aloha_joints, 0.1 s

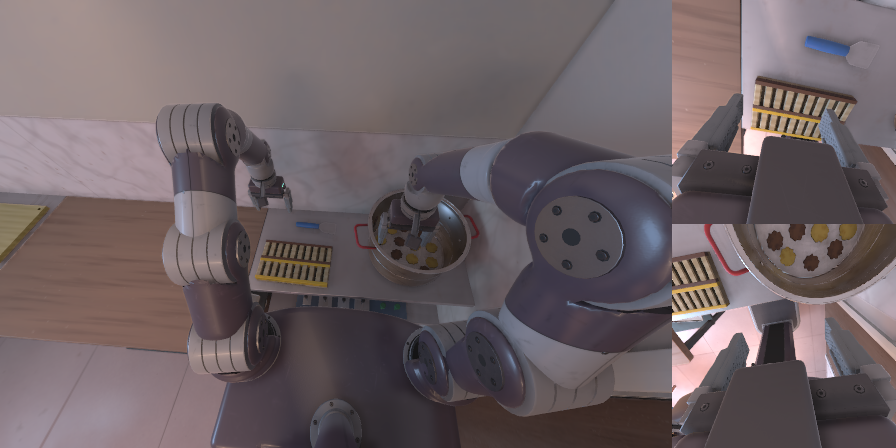R joints -12 -3 11 126 0 46 12, 324 -132 1126, 0 0 -100, 0 -100 0, 94. L joints 9 37 6 99 0 39 -9, 481 253 1009, 0 0 -100, 0 -100 0, 94. Torso joints 779. Base. Camera 13 7 1643, 55 5 -84, 9 -100 0
[0.150, 0.642, 0.102, 1.723, 0.000, 0.676, -0.151, 1.00, -0.211, -0.051, 0.196, 2.195, 0.000, 0.800, 0.211, 1.00, 0.779, 0.000, 0.000, 0.000]

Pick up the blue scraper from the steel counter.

[0.149, 0.627, 0.100, 1.722, 0.000, 0.693, -0.149, 1.00, -0.212, -0.073, 0.163, 2.169, 0.000, 0.884, 0.212, 1.00, 0.758, 0.000, 0.000, 0.000]
